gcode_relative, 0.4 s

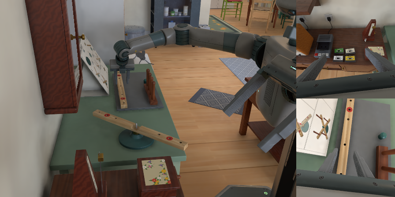R 759 -463 81, 9 -46 -88, -98 -19 0, 52. L 360 499 408, 65 20 -73, 31 -95 2, 128. Base. Camera 555 1034 743, 3 -89 -46, -100 -4 1

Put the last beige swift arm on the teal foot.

T1 G91 G1 X3.3 Y2.0 Z-16.8
